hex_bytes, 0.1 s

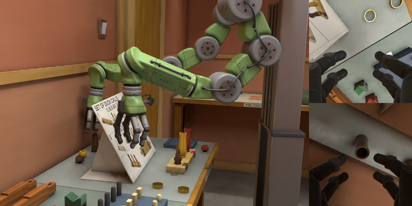R -269 379 1647, -14 99 -4, 25 -1 -97, 45, tips 18 -30 147, 18 31 147, -18 31 147, -18 -31 147. L -67 312 1197, 0 100 0, 65 0 -76, 48, tips 19 32 146, 18 -32 147, -18 -32 147, -18 31 147. Base. Camera 1301, 0 15 99, 100 -3 0

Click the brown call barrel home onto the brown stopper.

80F805865800800800B768008008008008008008008008008008008008008008008008008009ED800800800800800800800800800800800800800800800
